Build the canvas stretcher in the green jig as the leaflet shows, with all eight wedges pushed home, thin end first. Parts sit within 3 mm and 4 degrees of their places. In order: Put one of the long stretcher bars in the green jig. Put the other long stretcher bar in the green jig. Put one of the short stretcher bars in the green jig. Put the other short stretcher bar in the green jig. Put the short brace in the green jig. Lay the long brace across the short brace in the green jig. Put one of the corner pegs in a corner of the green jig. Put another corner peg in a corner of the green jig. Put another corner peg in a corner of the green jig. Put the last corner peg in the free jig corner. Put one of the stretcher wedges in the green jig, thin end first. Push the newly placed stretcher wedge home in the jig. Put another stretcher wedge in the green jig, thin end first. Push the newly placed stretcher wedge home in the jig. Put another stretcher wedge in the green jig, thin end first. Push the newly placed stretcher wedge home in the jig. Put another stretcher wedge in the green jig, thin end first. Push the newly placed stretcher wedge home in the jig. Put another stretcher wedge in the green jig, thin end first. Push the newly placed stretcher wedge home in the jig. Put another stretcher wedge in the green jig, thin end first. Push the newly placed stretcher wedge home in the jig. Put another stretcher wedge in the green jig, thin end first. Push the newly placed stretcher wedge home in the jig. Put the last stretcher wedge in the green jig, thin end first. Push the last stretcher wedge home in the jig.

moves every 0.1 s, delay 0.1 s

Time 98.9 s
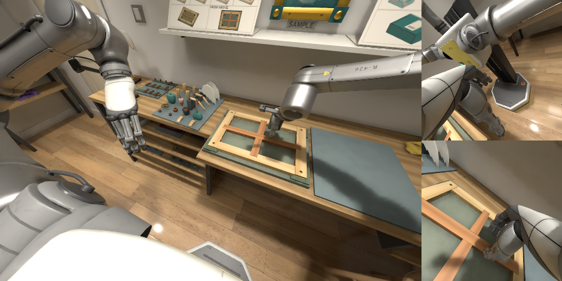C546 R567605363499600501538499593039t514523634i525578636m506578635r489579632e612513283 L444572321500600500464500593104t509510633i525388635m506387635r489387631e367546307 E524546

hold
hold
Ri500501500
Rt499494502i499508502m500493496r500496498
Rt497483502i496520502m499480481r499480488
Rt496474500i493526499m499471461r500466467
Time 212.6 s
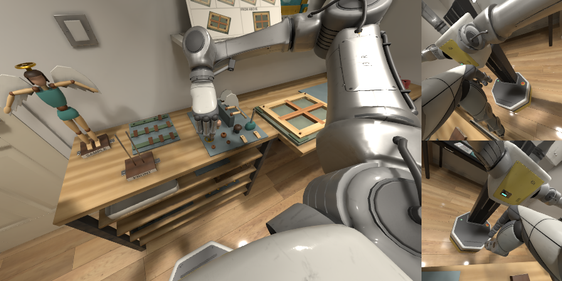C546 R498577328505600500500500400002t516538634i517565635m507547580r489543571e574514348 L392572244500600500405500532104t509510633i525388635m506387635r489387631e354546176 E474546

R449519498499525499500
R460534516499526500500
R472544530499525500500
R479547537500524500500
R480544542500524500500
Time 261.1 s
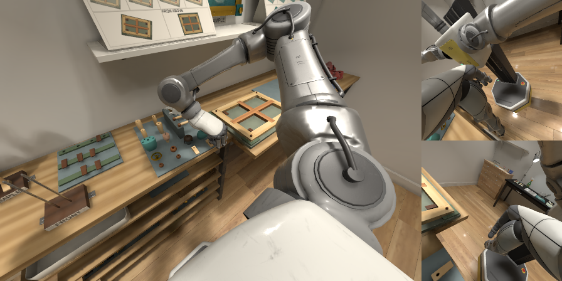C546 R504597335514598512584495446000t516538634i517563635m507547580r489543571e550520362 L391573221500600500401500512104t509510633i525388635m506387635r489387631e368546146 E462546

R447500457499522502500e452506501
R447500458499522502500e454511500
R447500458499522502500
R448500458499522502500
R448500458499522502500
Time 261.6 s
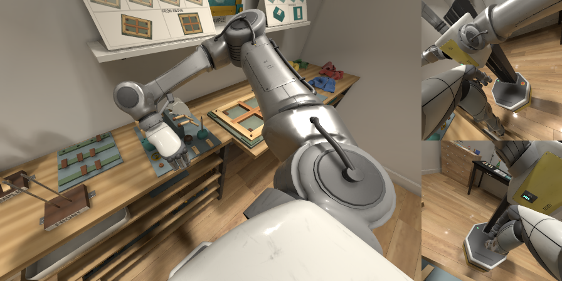C546 R476597313516598507558496418000t516538634i517563635m507547580r489543571e525523362 L391572221500600500401500512104t509510633i525388635m506387635r489387631e369546146 E462546

R448500457500522502500
R447500457500523502500
R447500457500523502500
R447500458500522502500
R448500458500522502500e462500481
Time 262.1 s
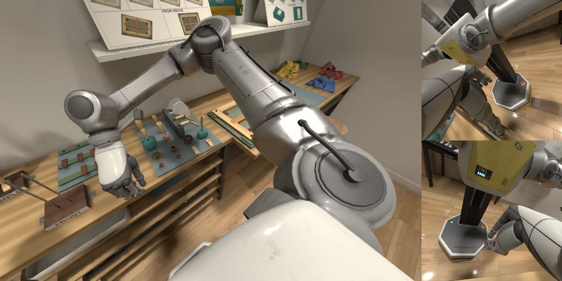C546 R449597291517599502522498402000t516538634i517563635m507547580r489543571e503525357 L391572221500600500401500512104t509510633i525388635m506387635r489387631e369546146 E462546

R446501468500524502500e468500482
R444504489500526502500
R446507515500527503500
R452509537500526503500
R458510549500524502500
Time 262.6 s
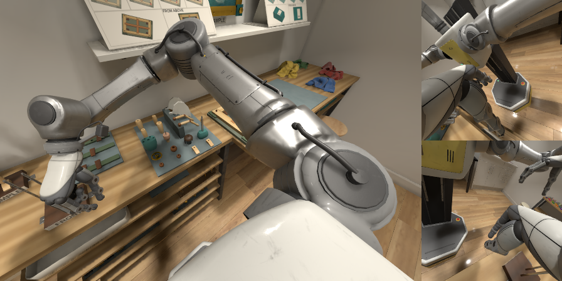C546 R421599286515599496479499402000t517538634i517563635m507547580r489543571e489526349 L391572221500600500401500511104t509510633i525388635m506387635r489387631e369546146 E462546

R460511553501523501500
R459511553501524501500
R459511553502524501500
R461510551502522501500
R464509547502520501500
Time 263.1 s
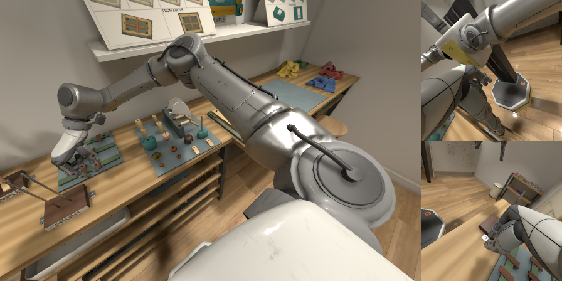C546 R399605312512599491441500419000t517538634i517563635m507547580r489543571e488533350 L391572221500600500401500512104t509510633i525388635m506387635r489387631e369546146 E462546

R469510541501518501500
R475513534501515501500
R483515524501511501500
R492516512502506501500
R498513504
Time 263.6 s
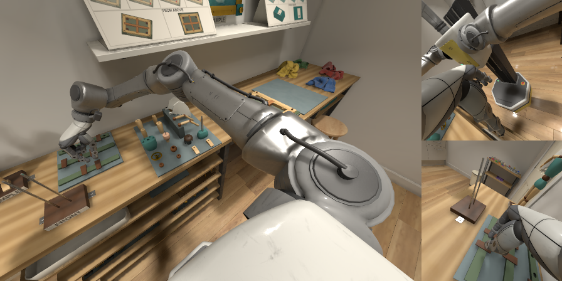C546 R385611329510599488422500437000t517538634i517563635m507547580r489543571e482542347 L391572221500600500401500512104t509510633i525388635m506387635r489387631e369546146 E462546

R500506501501501501500
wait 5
R502499500
hold
R502499500
hold
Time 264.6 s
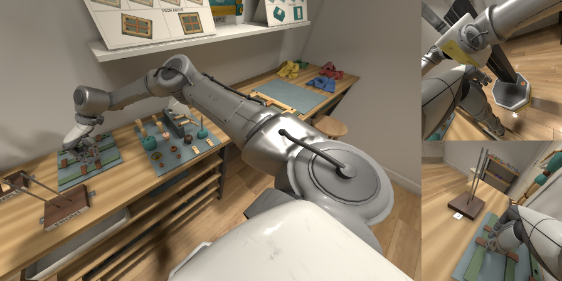C546 R385614330509599489422500438000t517538634i517563635m507547580r489543571e481544347 L391572221500600500401500512104t509510633i525388635m506387635r489387631e369546146 E462546

hold
R502504500
R503508500
R503509500
R502506500
R501505500
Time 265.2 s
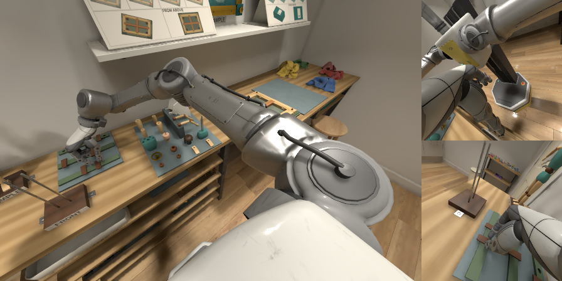C546 R385617330509599489422500438000t517538634i517563635m507547580r489543571e482546347 L391572221500600500401500512104t509510633i525388635m506387635r489387631e369546146 E462546

R501504500
R501502500
R500500501
R500500502
R499500503t500499500i500501501
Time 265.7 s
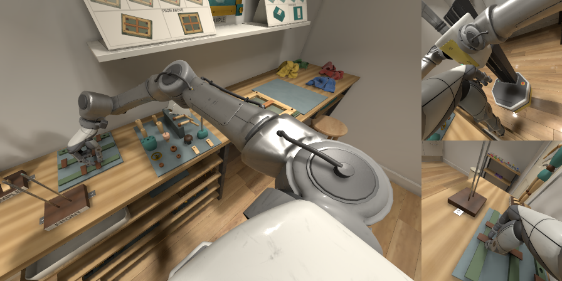C546 R385619331509599489422500438000t517538634i517563635m507547580r489543571e481547346 L391572221500600500401500512104t509510633i525388635m506387635r489387631e369546146 E462546

hold
R501499500
R502494499i499500500
R502491499
R501492499
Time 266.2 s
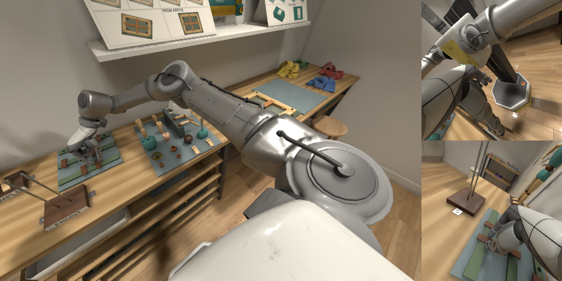C546 R385618331509599489422500438002t516537634i517564636m507547580r489543571e481547346 L391572221500600500401500512104t509510633i525388635m506387635r489387631e369546146 E462546

hold
R501498500
hold
Rt500499500i500501500
R501499501t499496500i499504500
R500500503t499493500i499508500
R499500504t499493500
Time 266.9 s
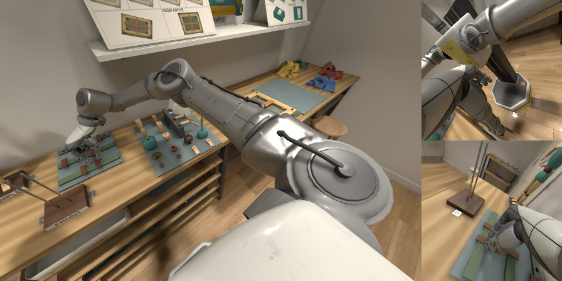C546 R384616332509599489422500438004t516536634i517565636m507547580r489543571e480546346 L391572221500600500401500512104t509510633i525388635m506387635r489387631e369546146 E462546

R498500504
R498500504
R499501503
R500505502
R501508501
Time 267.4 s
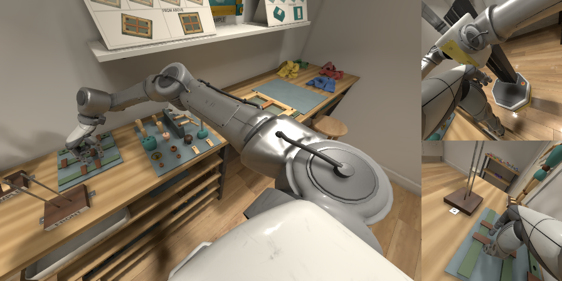C546 R383617334509599489422500438014t515529634i516571636m507547580r489543571e479548345 L391572221500600500401500512104t509510633i525388635m506387635r489387631e369546146 E462546

R501508500
R502505499
R502502499
hold
hold
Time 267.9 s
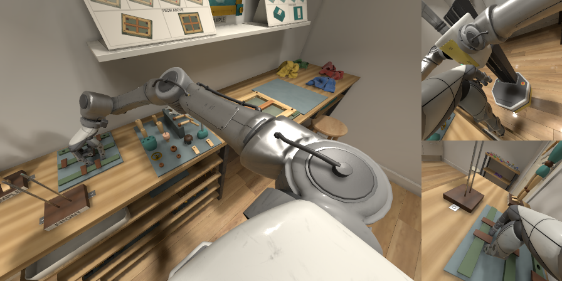C546 R383621334509599489422500438014t515529634i516571636m507547580r489543571e478551344 L391572221500600500401500512104t509510633i525388635m506387635r489387631e369546146 E462546

Rt500503500i500496500
Rt501506500i501493500
Rt501506500i501493500
Rt501505500i501493500
Rt500504499i501494498
Rt501510497i502488496m500500498r500500498
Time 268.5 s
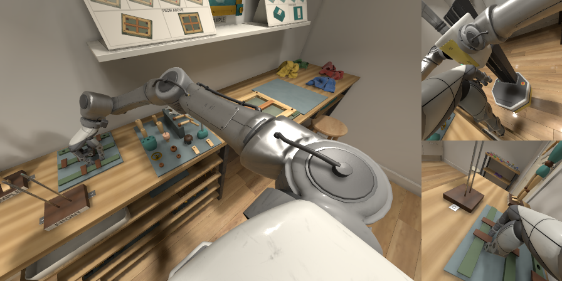C546 R383621334509599489422500438007t516533635i517566637m507547580r489543571e478551344 L391572221500600500401500512104t509510633i525388635m506387635r489387631e369546146 E462546

Rt502517494i503483493m500500496r500500497
Rt502519494r500500497
Rt502519494i503482494m500500497r500500497
R501497500t502519494m500500497r500500497
R501495500t502519494m500500497r500500497
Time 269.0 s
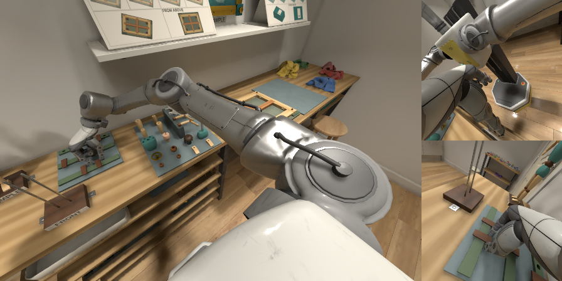C546 R383621334509599489422500438005t516534634i518564636m507547576r489544568e478551344 L391572221500600500401500512104t509510633i525388635m506387635r489387631e369546146 E462546

R502491499t502519494i502482493m500500497r500501497
R503486499t502519494m500500497r500501497
R505477496t502518494m500500497r500501497
R509470489500497500500
R525470470500491501500t502518494m500501497r500501498
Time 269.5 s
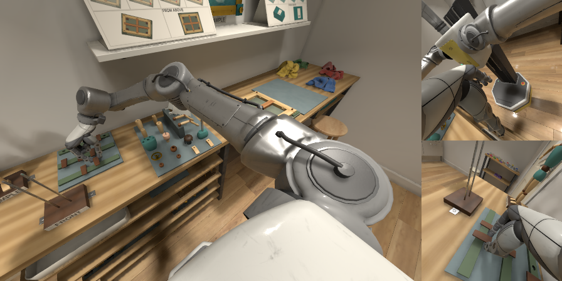C546 R383615333509599490422500438005t516534634i518564636m507548571r489545563e480547345 L391572221500600500401500512104t509510633i525388635m506387635r489387631e369546146 E462546

R541477449500484501500
R552482436500481500500e525468512
R554484432500479500500e518470506
R556486430500479500500e514475503
R556487431499478500500
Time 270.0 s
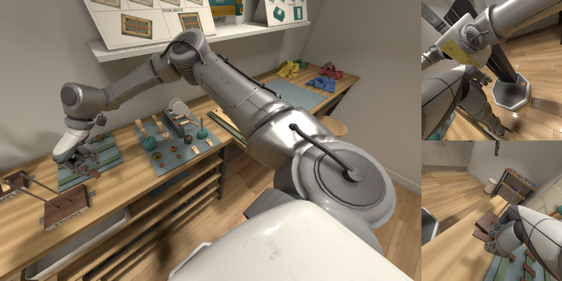C546 R403604308509599494441500419006t516534634i518564636m507549568r489546561e491530351 L391572221500600500401500511104t509510633i525388635m506387635r489387631e369546146 E462546

R560487436499477500500
R564488447499477500500
R570492484500477500500
R573496524500477500500
R574499548499477499500
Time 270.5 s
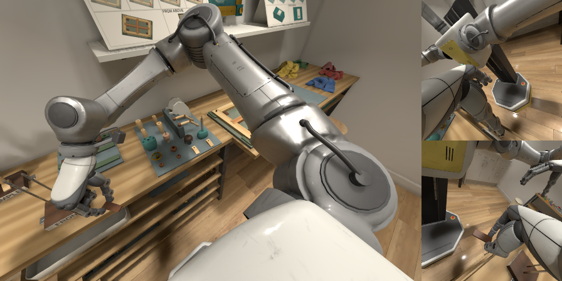C546 R434598283509600499477501403006t516534634i518564636m507549568r489546561e500520354 L391573221500600500401500511104t509510633i525388635m506387635r489387631e369546147 E462546

R573500554499477499500
R571500555500478499500
R571500555500478499500
R571500555500478499500
R571500555500478499500e562500499
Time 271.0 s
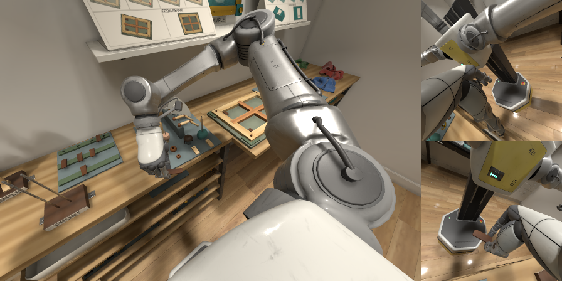C546 R471597309507600502516500401006t516534634i518564636m507549568r489546561e534523364 L391572221500600500401500511104t509510633i525388635m506387635r489387631e369546146 E462546

R571500556501479499500e559496493
R572501556501479499500e558497489
R572501555500478499500e555499486
R571500555500478499500e553499483
R571500556501478499500e547500481
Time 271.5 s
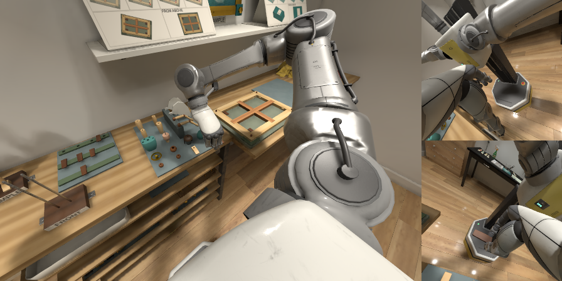C546 R507597338504600503552501415006t516534634i518564636m507549568r489546561e568522359 L391572221500600500401500511104t509510633i525388635m506387635r489387631e368547146 E462546

R571500556501478499500e545500479
R571500555501479498500e541500478
R572500555501479498500e537499477
R572500555501478499500
R572499555500478499500t504519494r500501499
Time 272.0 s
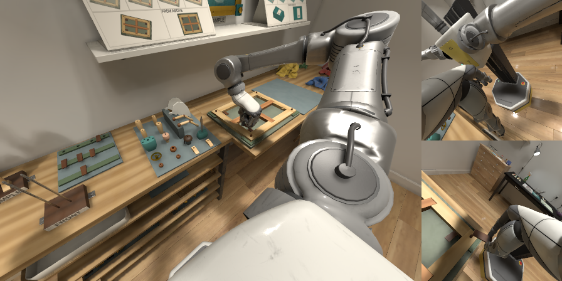C546 R543598367501600504580501440006t516534634i518564636m507549568r489546561e592522347 L391572221500600500401500511104t509510633i525388635m506387635r489387631e368547146 E462546

R572499555500479499500
R571500555501479499500
R572500555501478499500
R572499556501478498500
R570499557502478499500
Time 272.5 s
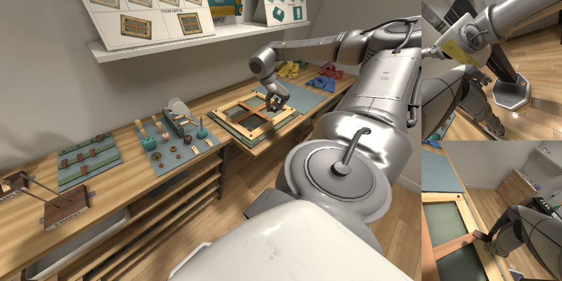C546 R579598395499600502597502475006t516534634i518564636m507549568r489547560e605523337 L391572221500600500401500511104t509510633i525388635m506387635r489387631e368547146 E462546

R562501559502477499500t505519494
R528508565501475499500t505519494e479504521
R489514571501474498500t505519494
R461516572502475498500t505519494
R453520566501477498500t505519494
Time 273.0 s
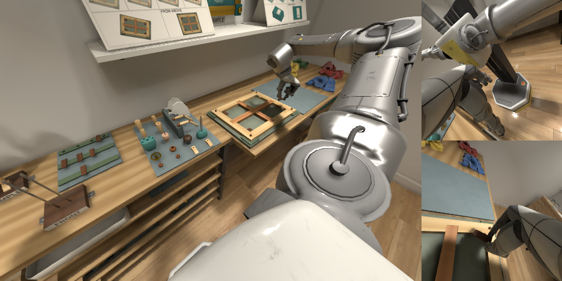C546 R597601428498600499599502517006t516534634i518564636m507549568r489547560e597525344 L390572221500600500401499511104t509510633i525388635m506387635r489387631e367546146 E462546

R458524554501481499500t505519494
R468527540502485499500t505519494
R483527522502491500500t505519494
R493524509t506519494
R500515501502499500500t506519494
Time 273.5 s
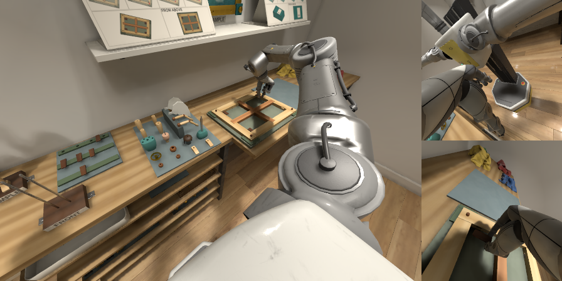C546 R579614452499600498589501545006t516534634i518564636m507549568r489547560e576538359 L391572221500600500401500511104t509510633i525388635m506387635r489387631e368546145 E462546

R500505499t506519494
Rt506519494
Rt506519494
Rt506519494
Rt506519494
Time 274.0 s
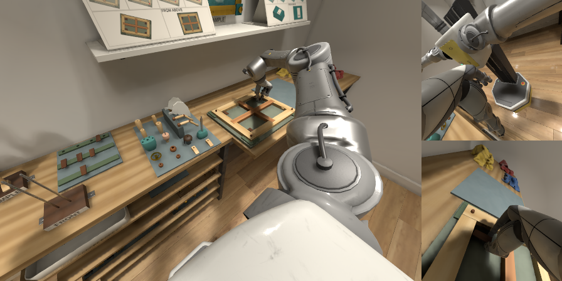C546 R579618453499600500589501546006t516534634i518564636m507549568r489547560e575540360 L391572221500600500401500512104t509510633i525388635m506387635r489387631e368546146 E462546

Rt506519494
R500499498t506519494
Rt506519494
Rt506519494
Rt506519494
Rt507519494
R499498499500501499500t507519494
R499498499499502498500t507519494
R499499500499502498500t507519494
R499499500499502497500t507519494
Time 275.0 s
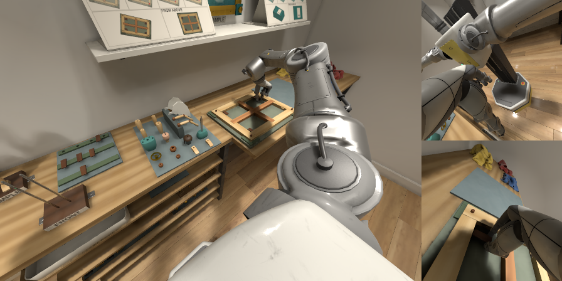C546 R579618453501600499589499545006t516534634i518564636m507549568r489547560e574540360 L391572221500600500401500512104t509510633i525388635m506387635r489387631e368546146 E462546

R499499500499503497500t507519494
R499498500499503497500t507519494
R499499500499502498500t507519494i502483494
Rt507519494
R499499501t507519494
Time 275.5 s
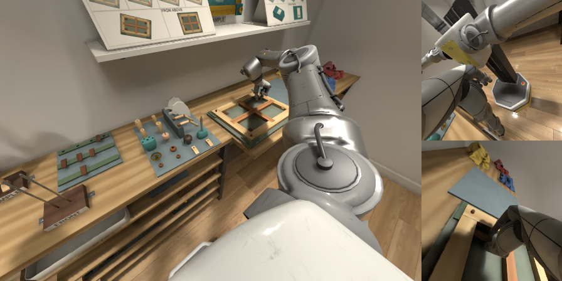C546 R578618454505600497591497541006t516534634i517564636m507549568r489547560e570542362 L391572221500600500401500512104t509510633i525388635m506387635r489387631e368546146 E462546

R499499502t507519494
R498499503t507519494
R498500503t507518494
R498500502t507518494
Rt507518494
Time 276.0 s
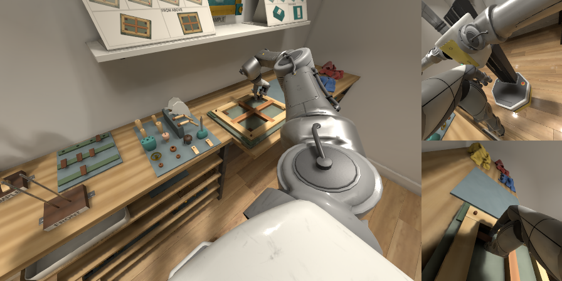C546 R577618456505600497591497541006t516535634i517564636m507549568r489547560e567544363 L391572221500600500401500512104t509510633i525388635m506387635r489387631e368546146 E462546

Rt507518494
Rt507518494
Rt507518494
Rt504509498i501491497
Rt500499500i500499500
Ri500501500
hold
Rt500500499i500501500
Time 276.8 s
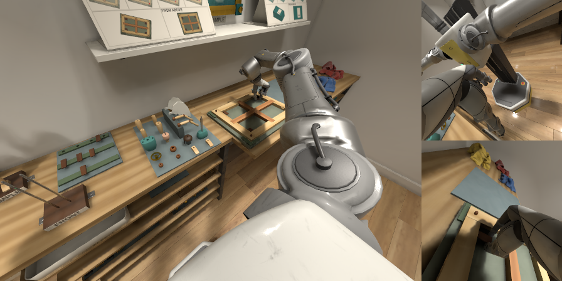C546 R577618456505600497591496541008t516532634i517565636m507549568r489547560e566544363 L391572221500600500401500512104t509510633i525388635m506387635r489387631e368546146 E462546

Ri500501500
Rt499496500i499505500m500500501r500500501
Rt499495500i499506499m500501504r500498505
Rt499497500i499504499m500500505r500499505
Rt500500501m500498507r500499506
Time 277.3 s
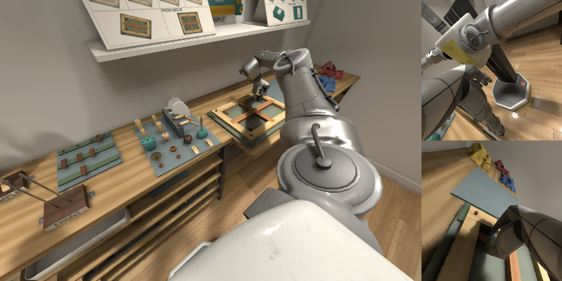C546 R577618456505600497591496541014t515529634i516570636m507549570r489546562e566544363 L391572221500600500401500512104t509510633i525388635m506387635r489387631e368546146 E462546

R501498497t500502500m499499504r500499506
R503498494r500499505
R505498491i500499500m500500502r500499503
R506499489r500499502
R502499489502498502500m500500502
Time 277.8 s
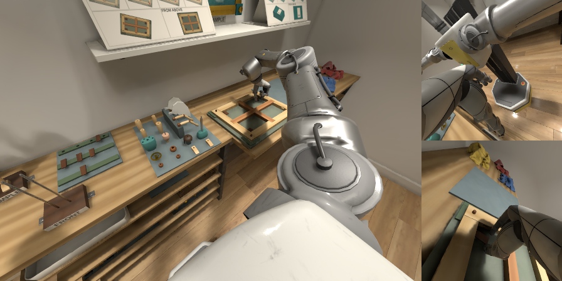C546 R578618454505600497591496541013t515530634i516572635m507547576r489544570e569542362 L391572221500600500401500512104t509510633i525388635m506387635r489387631e368546146 E462546

R496499489507494506500m500500502
R491498489511491508500m500500502
R490498488512491510500m500500502
R491499490509493508500
R495499495504496505500
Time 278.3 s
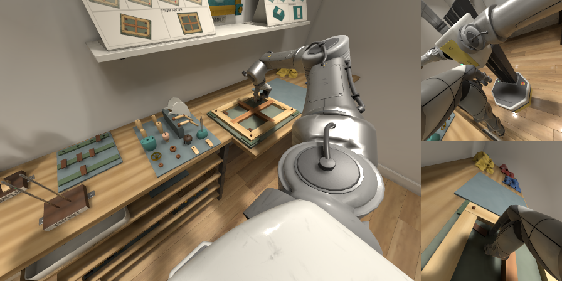C546 R576618450495599510586499550013t515530634i516571635m507547579r489543571e584534355 L391572221500600500401500512104t509510633i525388635m506387635r489387631e368546146 E462546

hold
Rm500500501
hold
R500499499501500500500
R500499502501500499500
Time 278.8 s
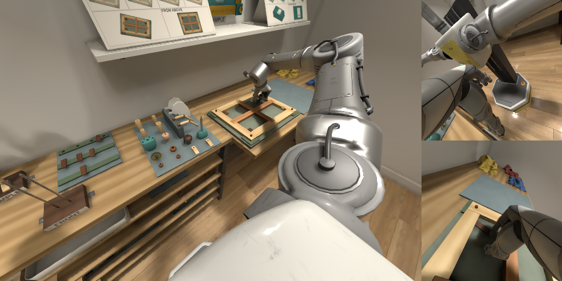C546 R574618449491599514585501553013t515530634i516571635m507547580r489543571e587533353 L391572221500600500401500512104t509510633i525388635m506387635r489387631e368546146 E462546

R500500504
R500499505
R500499504
R501498504
R500498504
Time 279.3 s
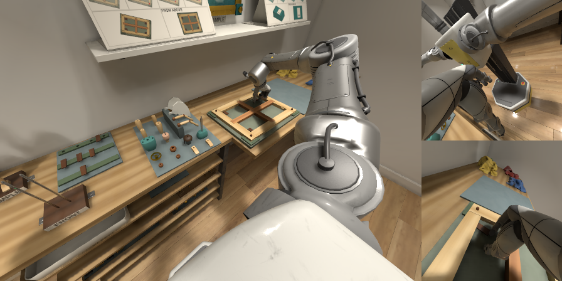C546 R574619451491599514584500553013t515530634i516571635m507547580r489543571e585534355 L391572221500600500401500512104t509510633i525388635m506387635r489387631e368546146 E462546

R500498505
R499498505
R499498503
R499498501
hold
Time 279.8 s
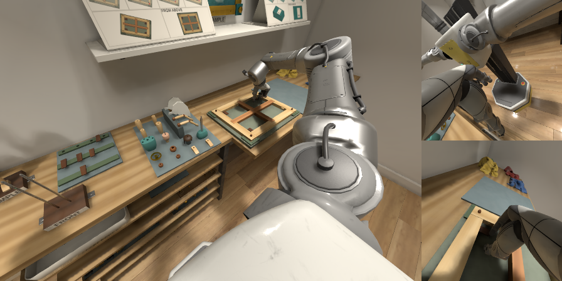C546 R574618454491599514585500553013t515530634i516571635m507547580r489543571e583536356 L391572221500600500401500512104t509510633i525388635m506387635r489387631e368546146 E462546

R499499499
hold
hold
R502498497
R503496494e502494498
R504488495
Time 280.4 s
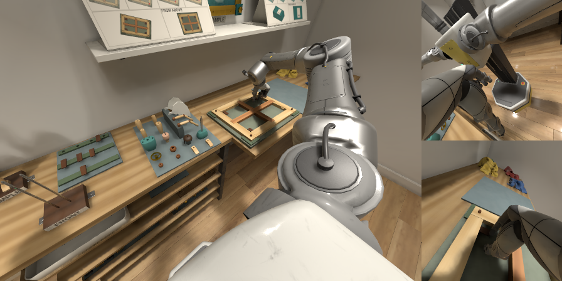C546 R574618454491599514585500553013t515530634i516572635m507547580r489543571e583536356 L391572221500600500401500512104t509510633i525388635m506387635r489387631e368546146 E462546

R501478495
R495471488
R488468477
R482472463
R476477452
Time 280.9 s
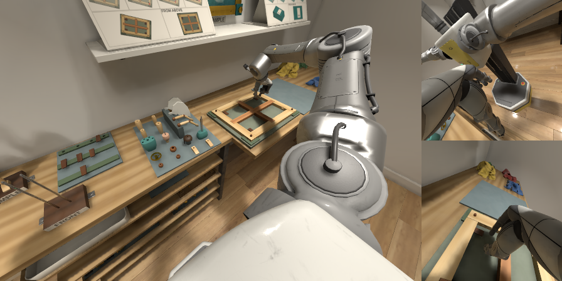C546 R572608448491599515584499554013t515530634i516571635m507547580r489543571e589529351 L391572221500600500401500512104t509510633i525388635m506387635r489387631e368546146 E462546

R473481447
R472482446
R471483446
R471483445
R472483445
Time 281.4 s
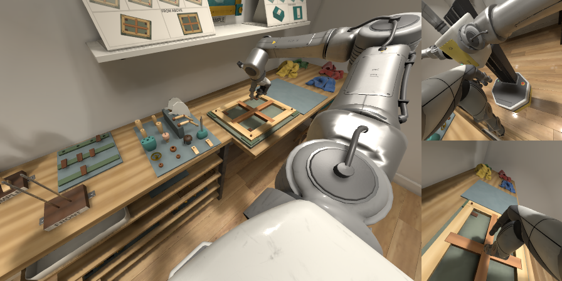C546 R559598422491598516585499553013t515530634i516571635m507547580r489543571e600522341 L391572221500600500401500512104t509510633i525388635m506387635r489387631e368546146 E462546

R472483445
R472483445
R472483446
R472483447
R473483447e491491505
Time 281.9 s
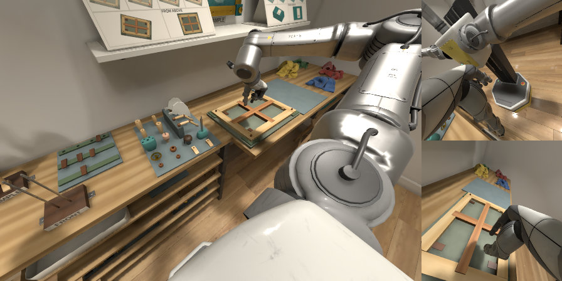C546 R544589394491598516585499553013t515530634i516571635m507547580r489543571e603520337 L391572221500600500401500512104t509510633i525388635m506387635r489387631e368546146 E462546

R475485451
R478486456
R482489464
R485491471
R489493478
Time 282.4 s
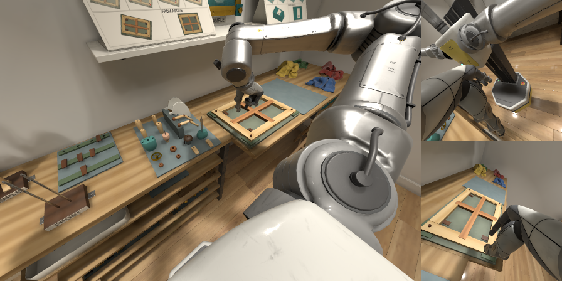C546 R532581371491598516585499553013t515530634i516571635m507547580r489543571e598516341 L391572221500600500401500512104t509510633i525388635m506387635r489387631e368546146 E462546

R492495483
hold
R499499496
hold
hold
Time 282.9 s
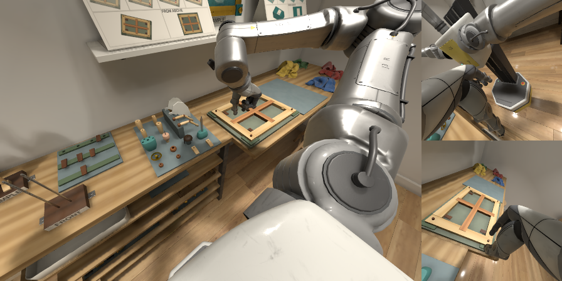C546 R528579364491599515585499553013t515530634i516571635m507547580r489543571e594515343 L391572221500600500401500512104t509510633i525388635m506387635r489387631e368546146 E462546

hold
hold
R501500500
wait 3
R500500499
R499501497499500501500
R497503493497500503500
R494506488494501506500
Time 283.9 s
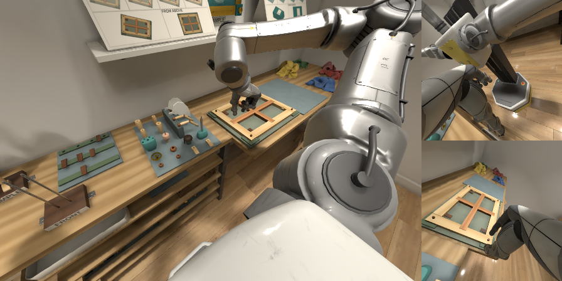C546 R528580363490599513585501553013t515530634i516571635m507547580r489543571e594515343 L391572221500600500401500512104t509510633i525388635m506387635r489387631e368546146 E462546

R490508483492502508500
R486509478489503510500
R483509472486504512500
R480508467484506514500
R476505462481509516500
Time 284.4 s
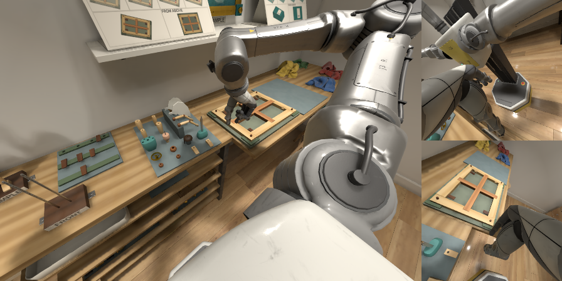C546 R520585352474597496585525546013t515530634i516571635m507547580r489543571e594516343 L391572221500600500401500512104t509510633i525388635m506387635r489387631e368546146 E462546

R472501458478511518500
R469496456475514520500
R466489454473517520500
R463480455470521520500
R460471459467525519500e505510500
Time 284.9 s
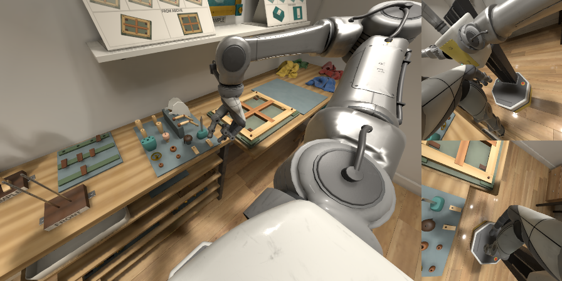C546 R503582328442576471578562507013t515530634i516571635m507547580r489543571e595518343 L391572221500600500401500512104t509510633i525388635m506387635r489387631e368546146 E462546

R458463466464528518500e506511500
R458457475462531516500e506510499
R458451487460535513500e507508498
R460448501457537510500e507509498
R462450516454539508500e508509497
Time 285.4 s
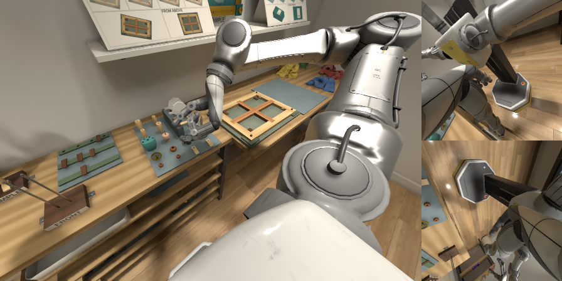C546 R479559315410538478542557429013t515530634i516571635m507547580r489543571e597522344 L391572221500600500401500512104t509510633i525388635m506387635r489387631e368546146 E462546

R466455532452541505500e508507496
R472464546451542501500e508507496
R480475556450542497500e508508496
R487490563448542494500
R494502565449541493500
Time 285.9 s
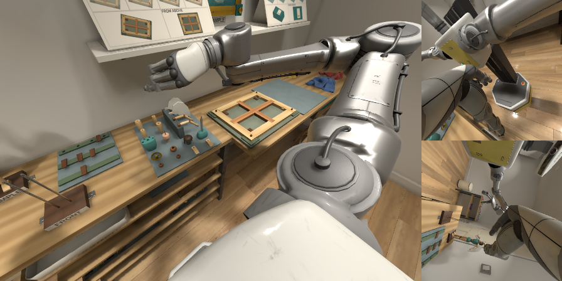C546 R464541338409538518472478406013t515530634i516571635m507547580r489543571e600526343 L391572221500600500401500512104t509510633i525388635m506387635r489387631e368546146 E462546

R500511561454538492500
R504514552461533492500
R505513542470528492500
R506513533478524490500e499509504
R508516524486519486500e497511506
